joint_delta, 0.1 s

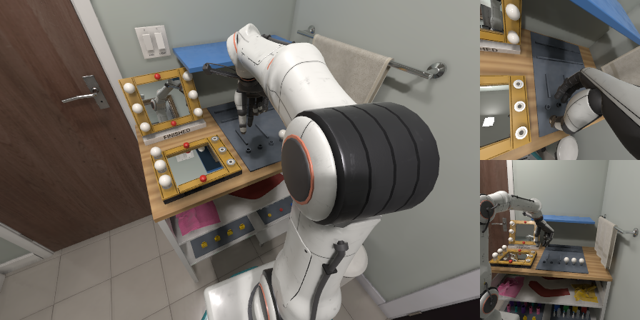R joints 8 1 97 -32 71 8, 588 -95 160, -18 9 -98, 83 -52 -20, 47, tips 21 32 177, 34 100 178, 9 101 178, -14 57 94, -30 55 84. Torso joints 335. Base. Head -20 45. Camera 18 129 584, 67 -24 -71, -34 -94 0

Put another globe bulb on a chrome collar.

R573516494591436357499t500499500i500499500m500499500r500500500l500500500 B500500500 E500500
